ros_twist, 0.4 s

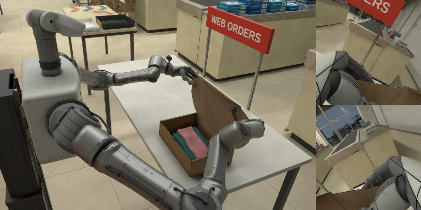R 758 -195 1063, 36 81 -47, 91 -41 0, 29, tips 15 28 134, 25 73 135, 6 73 135, -11 74 131. L 751 202 1064, 39 -79 -47, -90 -44 0, 29, tips 15 -28 134, 25 -73 136, 7 -73 135, -11 -74 131. Base. Camera 41 -874 1696, 35 78 -52, 92 -40 3

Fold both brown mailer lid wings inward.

right_twist: {linear: {x: 0.000, y: 0.000, z: 0.000}, angular: {x: 0.00, y: 0.00, z: 0.00}}
right_gripper: {position: 0.021}
right_thumb: {thumb_x: 0.000, thumb_y: 0.008, thumb_z: 0.000}
right_index: {index_x: 0.000, index_y: -0.014, index_z: 0.000}
right_middle: {middle_x: 0.000, middle_y: -0.016, middle_z: 0.001}
right_ring: {ring_x: 0.000, ring_y: -0.013, ring_z: 0.000}
left_twist: {linear: {x: 0.000, y: -0.001, z: 0.000}, angular: {x: 0.00, y: 0.00, z: 0.00}}
left_gripper: {position: 0.016}
left_thumb: {thumb_x: 0.004, thumb_y: -0.018, thumb_z: 0.000}
left_index: {index_x: 0.000, index_y: 0.020, index_z: -0.002}
left_middle: {middle_x: 0.000, middle_y: 0.016, middle_z: 0.000}
left_ring: {ring_x: 0.000, ring_y: 0.018, ring_z: 0.000}
cmd_vel: {linear: {x: 0.000, y: 0.000}, angular: {z: 0.000}}
